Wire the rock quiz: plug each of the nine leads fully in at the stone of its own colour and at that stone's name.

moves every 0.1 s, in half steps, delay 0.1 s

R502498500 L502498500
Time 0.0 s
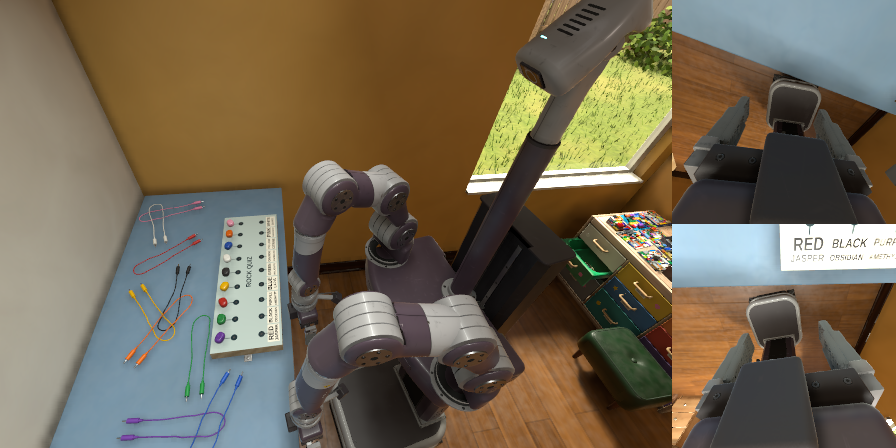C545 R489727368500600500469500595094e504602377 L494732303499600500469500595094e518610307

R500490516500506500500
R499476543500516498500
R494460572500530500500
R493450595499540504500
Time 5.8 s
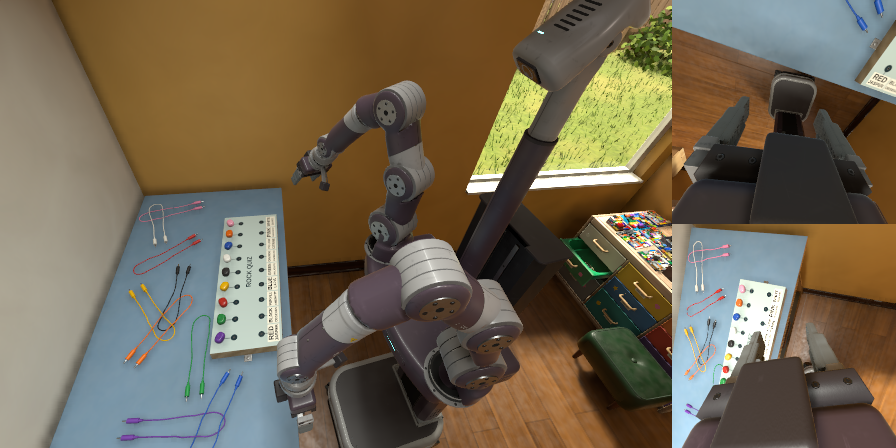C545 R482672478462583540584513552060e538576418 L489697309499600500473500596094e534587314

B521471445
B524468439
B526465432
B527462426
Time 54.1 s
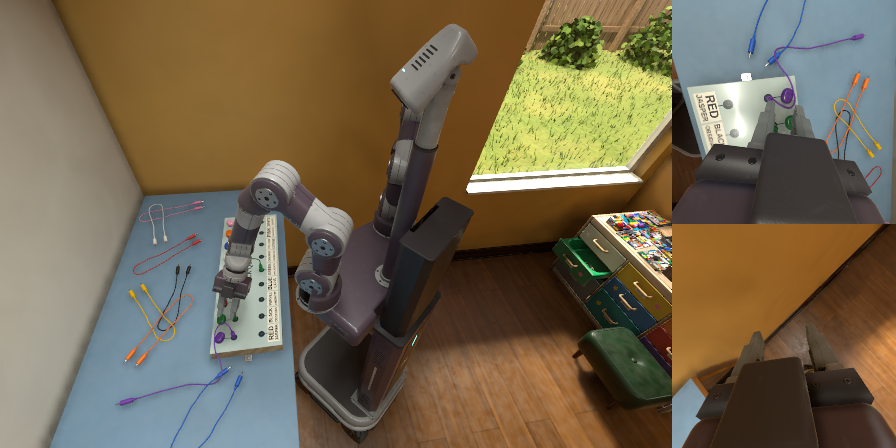C545 R583697545512583554590513458060e563601465 L427722371475589461403475506032e475611387

L422492444539452535500
L422498444539452535509
L422510444539452537500e470522461
L423522442539452537509
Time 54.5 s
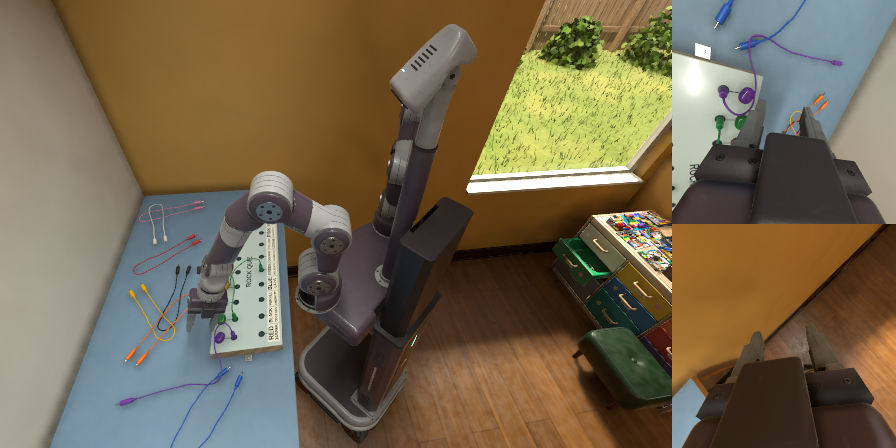C545 R582697545512583554590513458060e563601465 L411722360463590476417457464050e471613378

L422528444539454535500
L421530442539452537500
L422530444539452537500
L422526444539452537500
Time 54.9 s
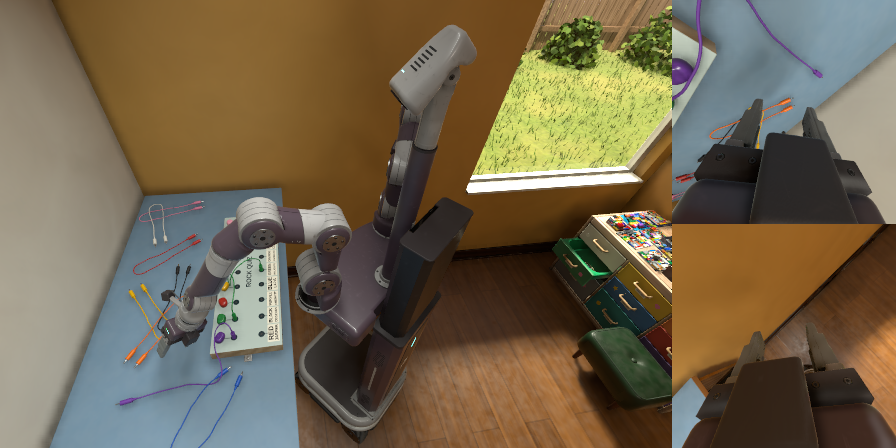C545 R582696545512583554590513458060e563601465 L395729348447584486448455427059e466627370

L422522444539452537500
L423520442539452537500
L425518442539452537500
L426518445539452537500e470570471
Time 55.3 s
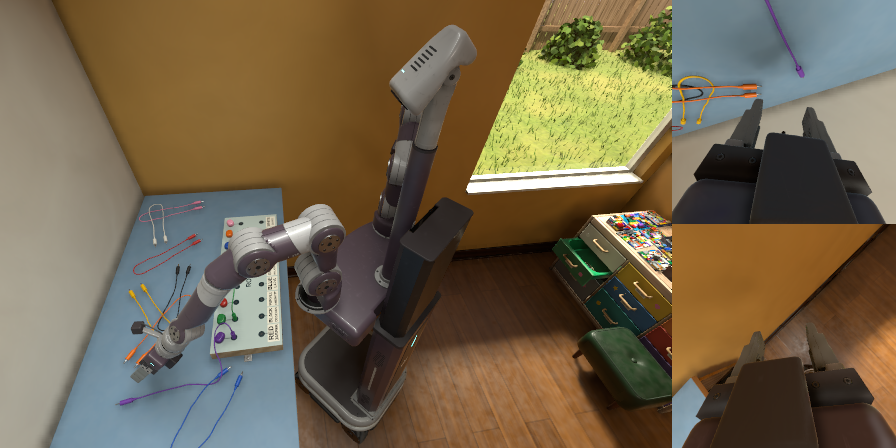C545 R582696545512583554590513458060e563601465 L378734335432572487488472405059e461642364

Re502498500 L431518450539454537500e470570477
L440520456535458534500
L461526471525468526500
L483532486515480516500
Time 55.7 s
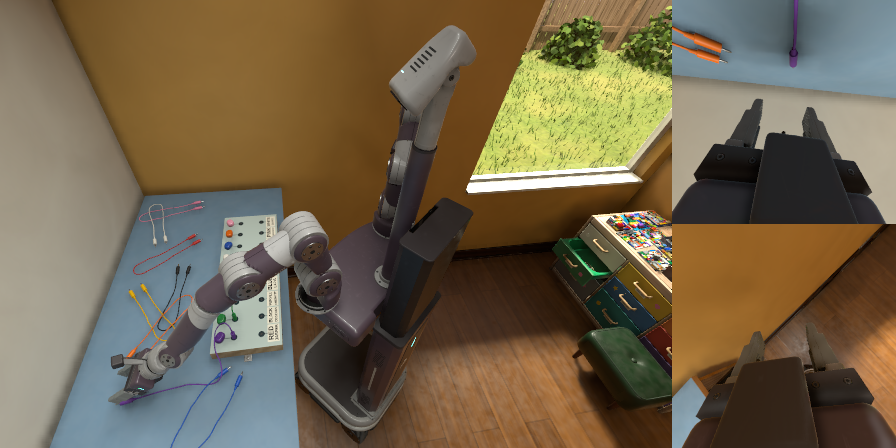C545 R582696545512583554590513458060e563601465 L366738326421559482520497402059e456656359

L495522497
hold
hold
hold
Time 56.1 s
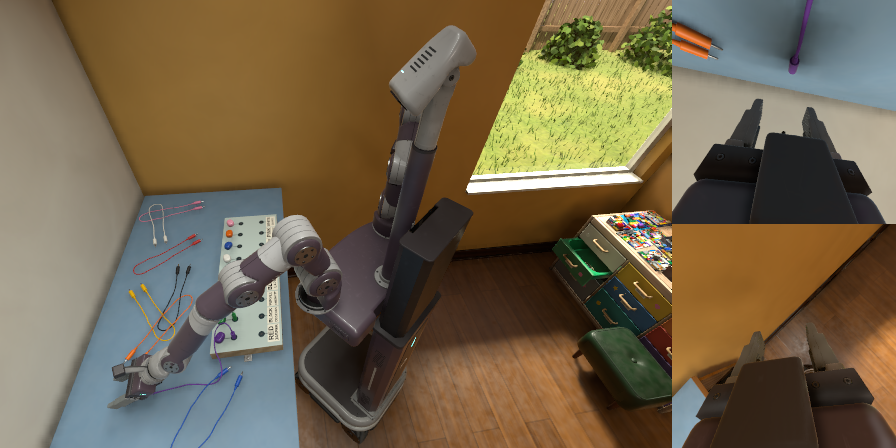C545 R582696545513583554590513458060e563601465 L365741326420558481523500403059e455659359

hold
hold
L503520497501494496469
L506542493502488490500
L508552493505486489500
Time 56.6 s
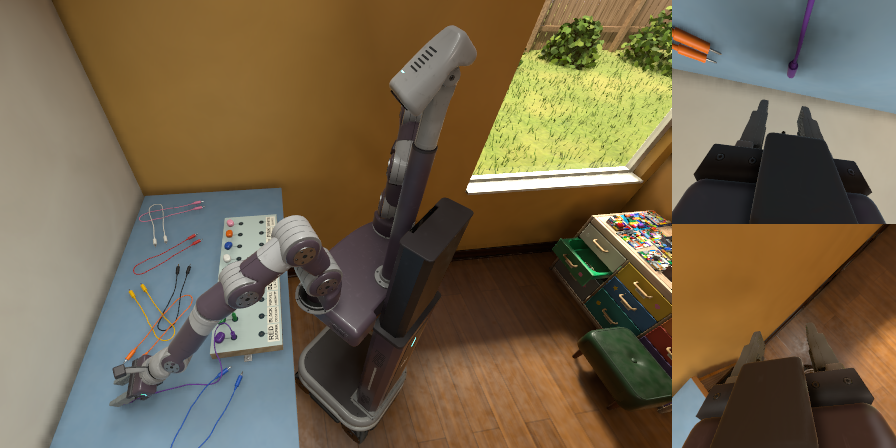C545 R582697545513583554590513458060e563601465 L366746325423560478527500404028e454662360

L505550495502488490500
L504540499501492494500
L504528501
L504516501
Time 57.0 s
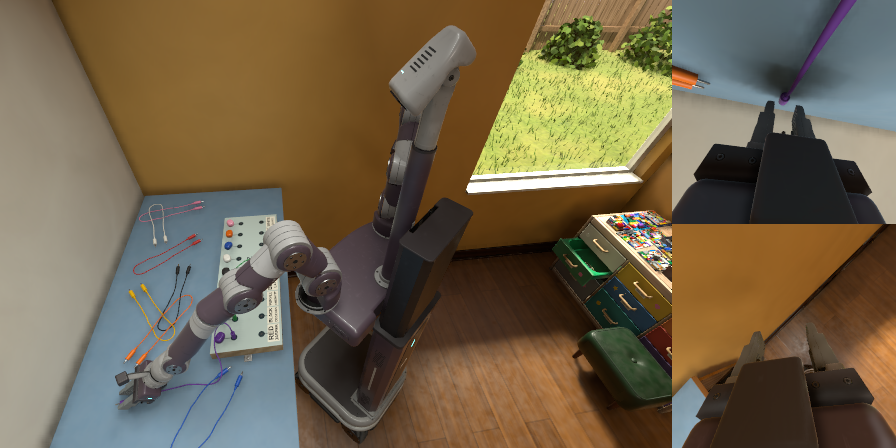C545 R582696545513583554590513458060e563601465 L366755325427564475533500406028e453669360

L502510500
L502508500
L502506500
hold
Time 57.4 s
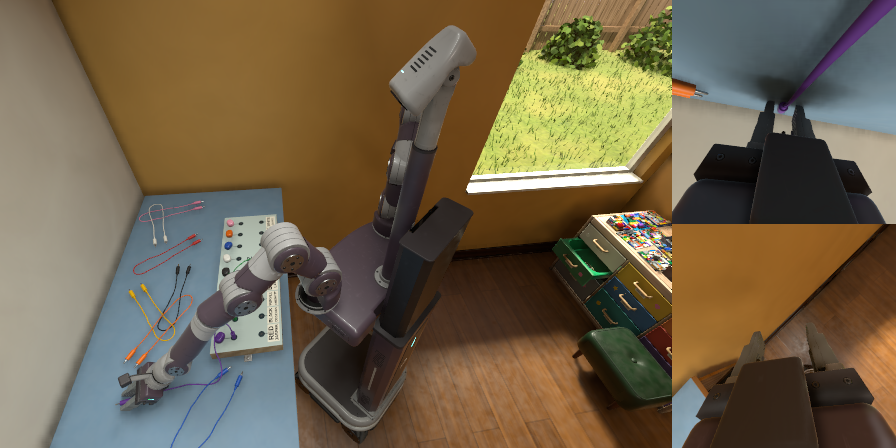C545 R582696545513583554590513458060e563601465 L366756325427564475533500406028e453671360

hold
L500502500500500498500
hold
hold
L500502500500500500472
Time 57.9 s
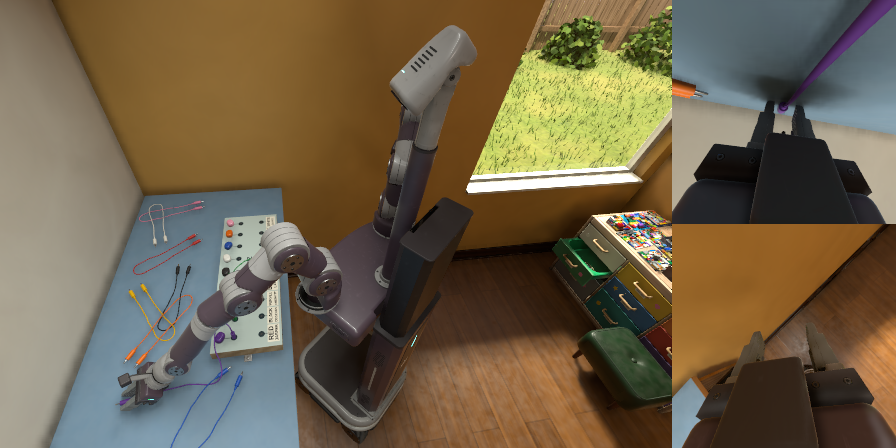C545 R582697545513583554590513458060e563601465 L366756325428564475533500406028e453671360

hold
hold
hold
hold
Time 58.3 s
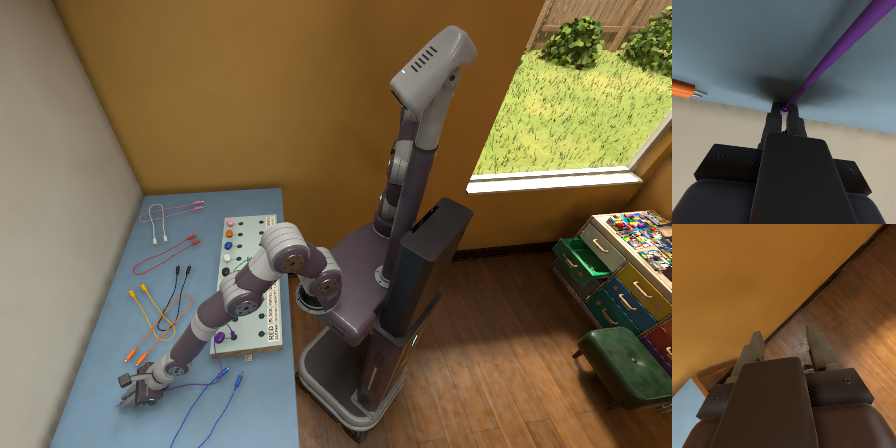C545 R582697545513583554590513458060e563601465 L366756324428564475533500406011e453671360

hold
L501472506497504495500
L499440516492512490500
L495416542480526481500
L495410571470540471500
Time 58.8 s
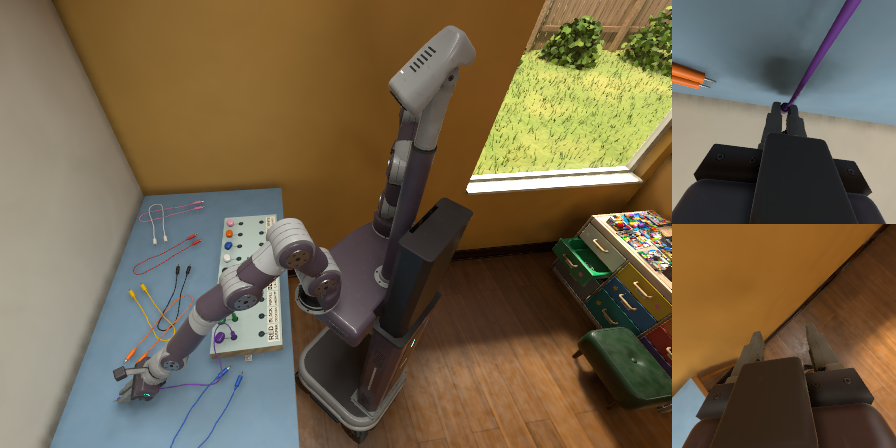C545 R582696545513583554590513458060e563601465 L366747328430567476524491403011e454662363

L494412591465546464500
L495418597463548463500
L509428598461548463500
L530436597461550463500
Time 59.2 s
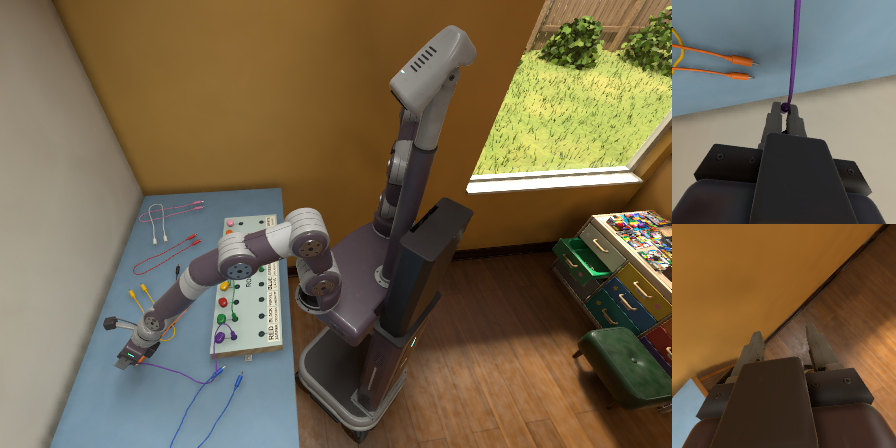C545 R582696545513583554590513458060e563601465 L366730347441578478486464408011e453642372

L562452589463550461500
L591468579465548462500
L605480570465544464500
Re500502500 L610486567467542466500e549448537
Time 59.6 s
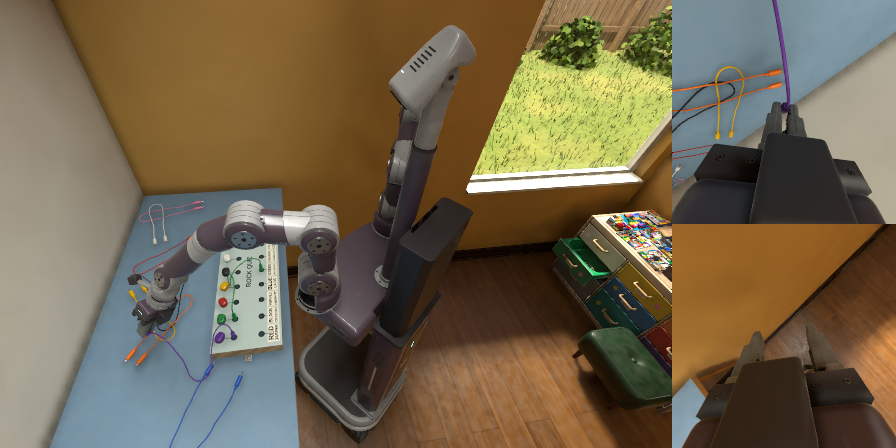C545 R582697545513583554590513458060e563601465 L382723364454585474447451431011e461629381

L611488565467542466500
L611488565467542466500
L611486565469542464500
L611486565469542464500
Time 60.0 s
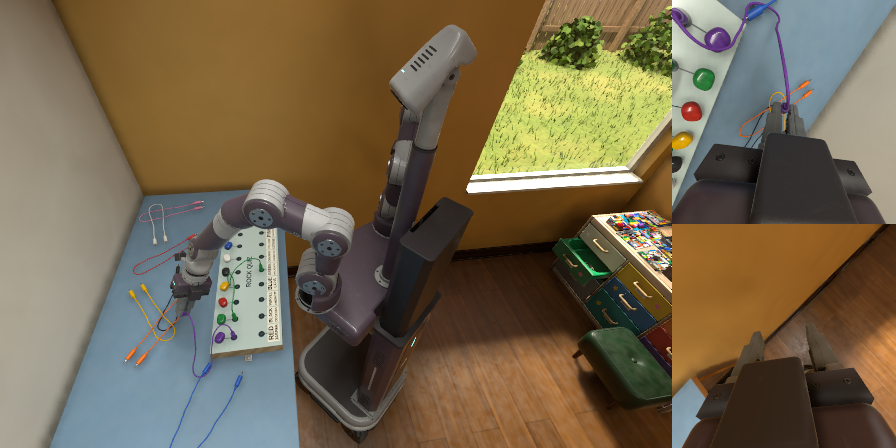C545 R582697545513583554590513458060e563601465 L405720378465587465420453463011e472620388

L608490567468540466500
L606494566468540466500
L606498566467540466500
L606504566467540466500
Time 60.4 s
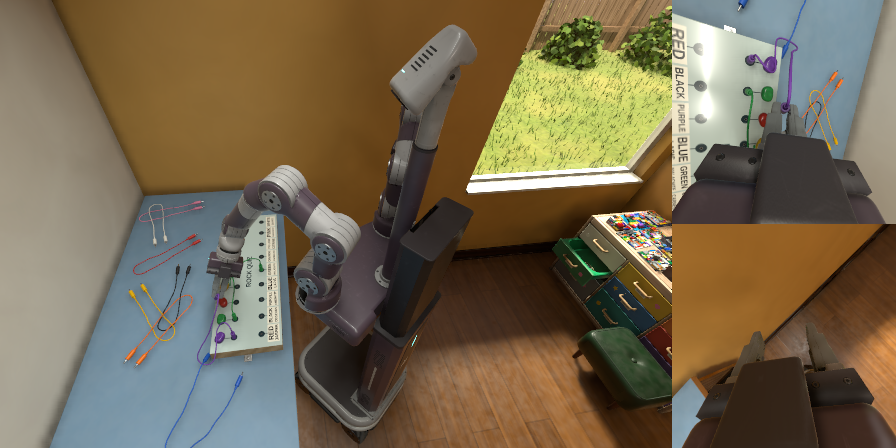C545 R583697545513583554590513458060e563601465 L427718392473584454405469499011e479616395

L604512566467542466500
L597526562468540466500
L574556547473532472500
L548580531482524478500
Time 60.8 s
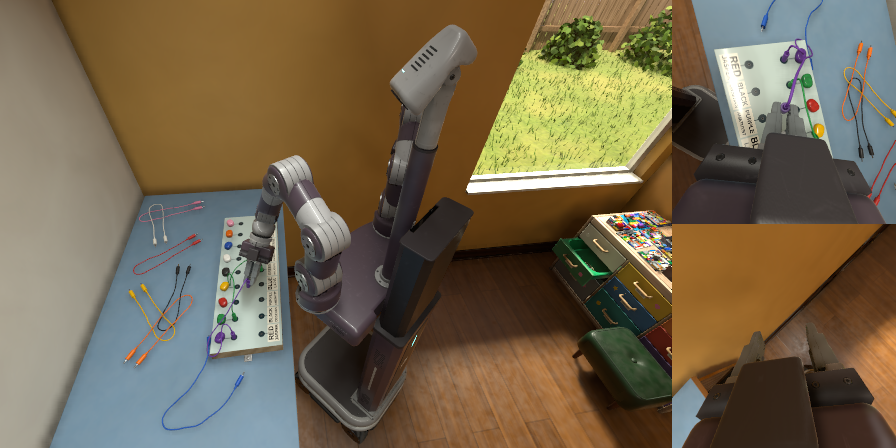C545 R583697545513583554590513458060e563601465 L446724404476578442405493530011e480620410

L525578516491514486500
L509560504
L502534498
hold
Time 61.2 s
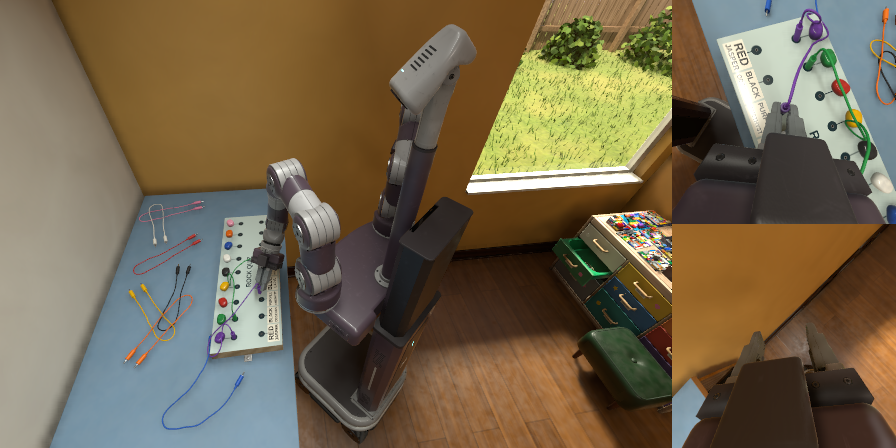C545 R582697545513583554590513458060e563601465 L449737406477576440407501536011e476629419

hold
hold
L501508496
L501518494
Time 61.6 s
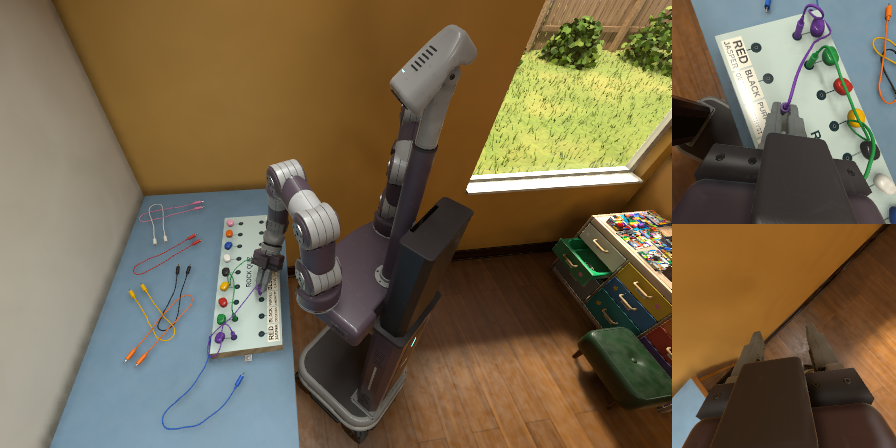C545 R582697545513583554590513458060e563601465 L449737406477577440407500536011e476629419

L501518494
L500514498
L500512498
L500510500
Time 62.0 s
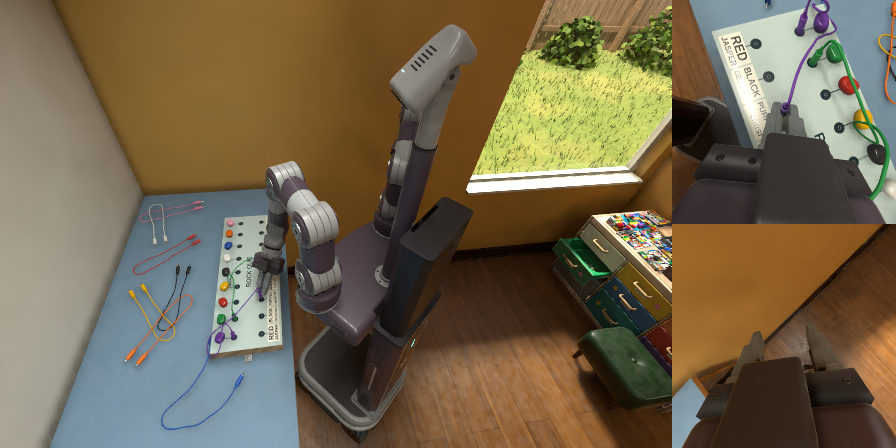C545 R582697545513583554590513458060e563601465 L450741406477577440407500536011e475632421

L500510500
L500508498
L498506500
hold
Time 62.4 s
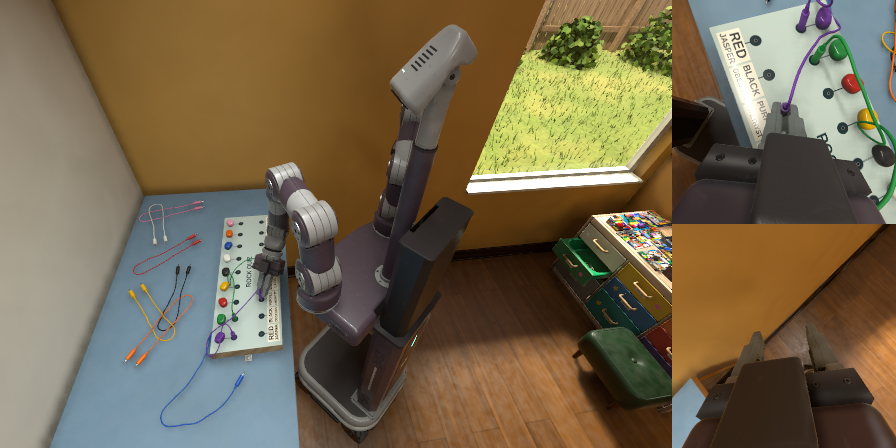C545 R582697545512583554590513458060e563601465 L450743406477576440407500536011e475634422

hold
hold
L500510500
L500518500
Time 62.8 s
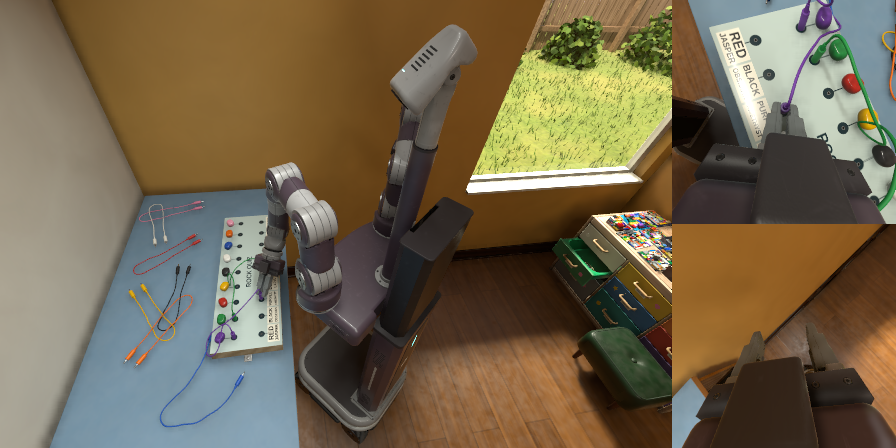C545 R583697545512583554590513458060e563601465 L450744406477576440407500536011e474634422

L500522502
L500522500
L500516500
hold
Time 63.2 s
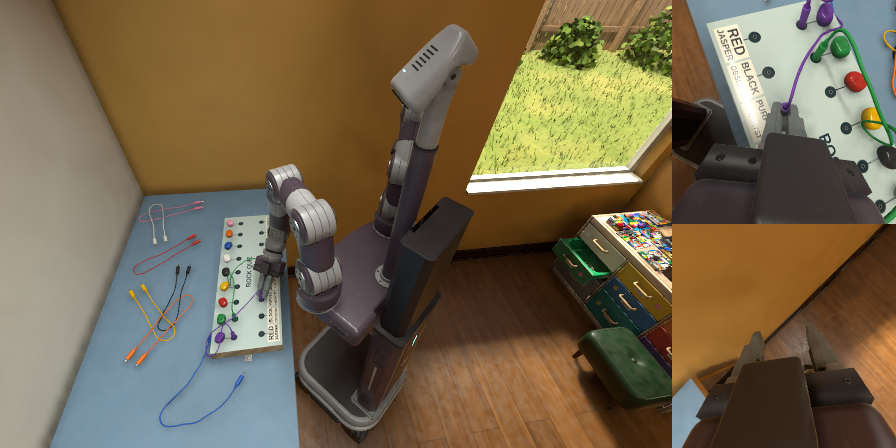C545 R583697545512583554590513458060e563601465 L450745406476575438407500536011e474637424

L500518500
hold
hold
hold
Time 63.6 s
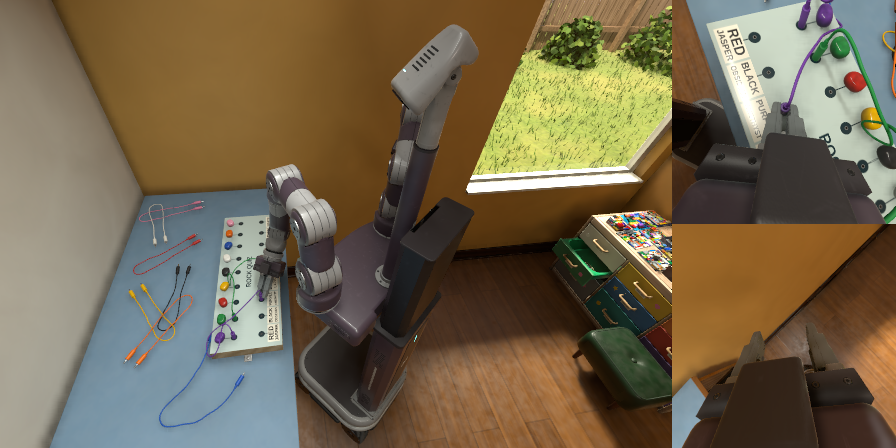C545 R583697545512583554590513458060e563601465 L450745406476575438407500536011e474637424

L500506500
L500498500
L500496500
hold
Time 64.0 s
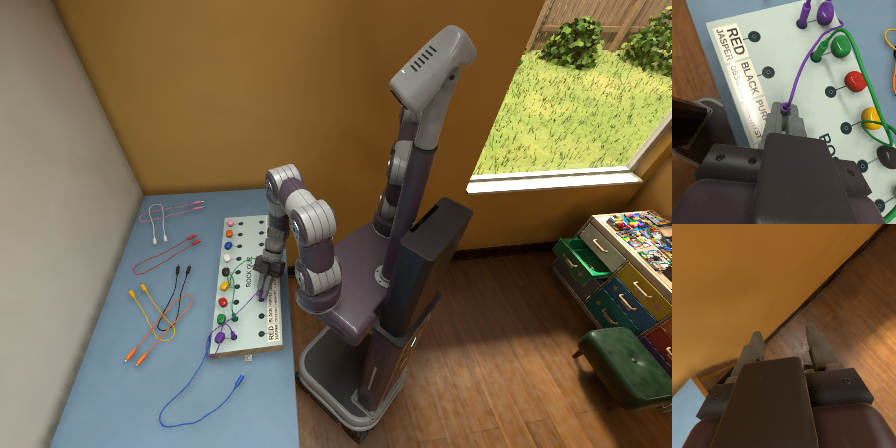C545 R582697545513583554590513458060e563601465 L450745406477576440407501536011e474636423

hold
hold
L502496502500500500514
hold
hold
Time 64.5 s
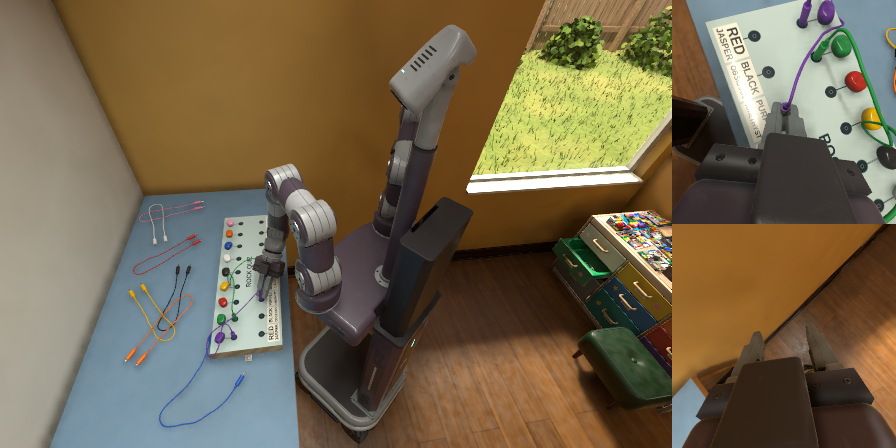C545 R582696545513583554590513458060e563601465 L450745406477577440407500536025e474635423

hold
L500496500
L506474511
L509446524502500502500
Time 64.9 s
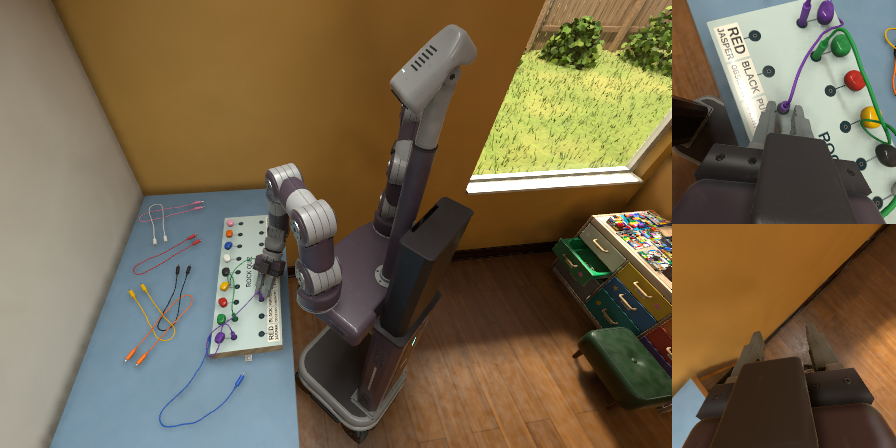C545 R582697545513583554590513458060e563601465 L450744407477577440407500536025e475634422

L508416528504492509500
L500400520506482518500
L482412500512468529500
L460438479517456543503
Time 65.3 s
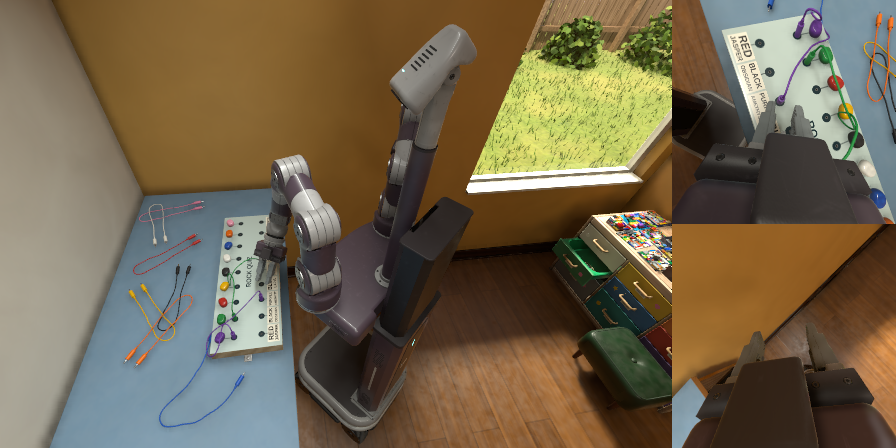C545 R583697545513583554590513458060e563601465 L451727412475577441405490528025e481621414

L439464462520450549500e492478463
Re501498504 L428478453520450549508e479486473
Re500500502 L423486450520450549500e472490479
L419490447519450551507e472500477
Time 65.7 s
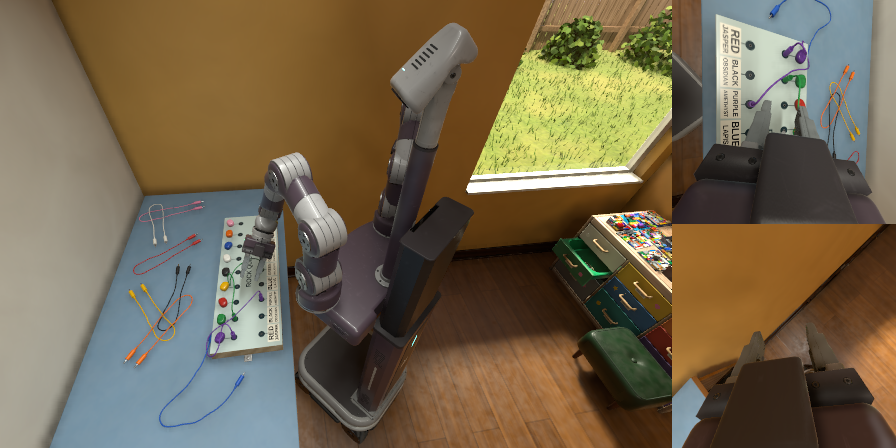C545 R582697545512584554590513458060e563601465 L438720404469576443410457491036e478617408

L418494445521450552500
L418496445521450552508
L420498445519450551500
L419502447519450551507
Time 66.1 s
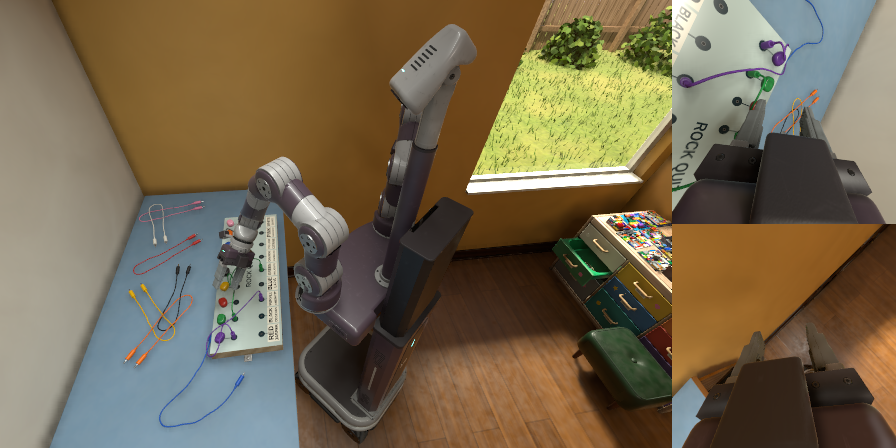C545 R582697545512583554590513458060e563601465 L421719393464573442441434454051e471620402

L419510447521450554500
L419520447521452554500
L418530445519452551500
L418536445521450552500
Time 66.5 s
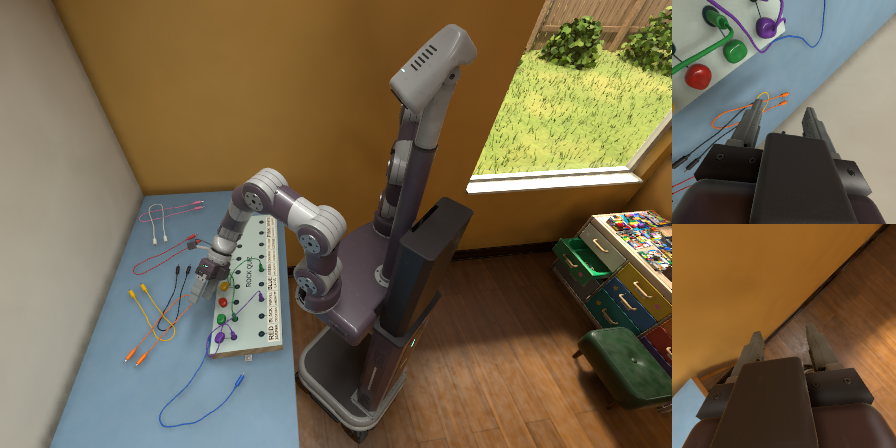C545 R582697545512583554590513458060e563601465 L404722382460568438488429430058e462628400

L419538447521450552500
L419534447521452552503
L419530447521452552500
L420528445521450552500
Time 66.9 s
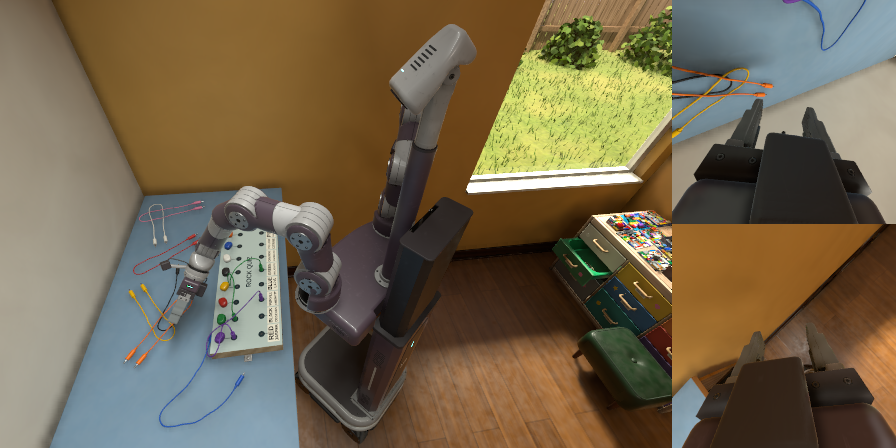C545 R582697545512583554590513458060e563601465 L387729371460563433538445425061e451641396

L421526448521450552500
L423522448519452551500
L430522454519454551500
L441524460518456547500
